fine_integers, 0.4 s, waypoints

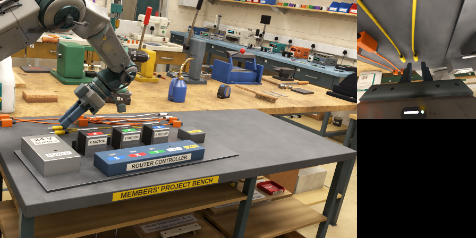R 466 148 40, -68 10 -73, -15 -99 0, 24. Base. Camera 110 -858 398, 58 77 -28, 82 -56 15
46587,14751,4002,-28612,2175,11412,2352,0,0,0

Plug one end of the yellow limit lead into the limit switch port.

46074,14948,1739,-28647,2073,11418,2352,7,0,-1
